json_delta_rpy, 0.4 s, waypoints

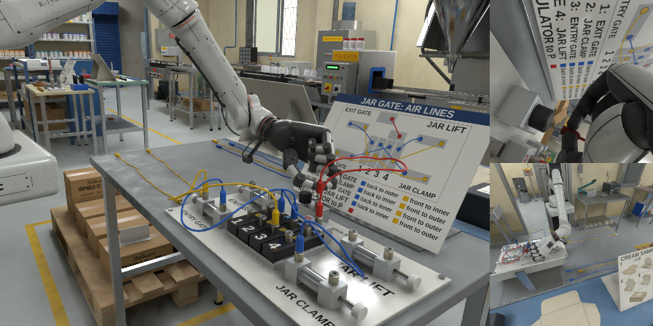R 649 -359 94, -47 -79 -40, 87 -48 -7, 0, tips 25 52 155, 26 78 157, 9 64 88, -15 62 79, -31 59 72. Base. Camera -2 -849 390, 63 72 -29, 76 -65 2

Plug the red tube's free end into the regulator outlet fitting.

{"arm": {"position": {"x": -1.2, "y": 0.4, "z": -1.0}, "thumb": {"thumb_x": 2.8, "thumb_y": 12.1, "thumb_z": -6.0}, "index": {"index_x": 1.8, "index_y": -10.1, "index_z": -5.2}, "middle": {"middle_x": 0.0, "middle_y": -0.8, "middle_z": 0.9}, "ring": {"ring_x": -0.4, "ring_y": 0.4, "ring_z": -0.6}, "little": {"little_x": 0.8, "little_y": -0.1, "little_z": 0.1}}, "base": {"forward": -0.1, "left": -0.1, "turn_left": 0.0}}
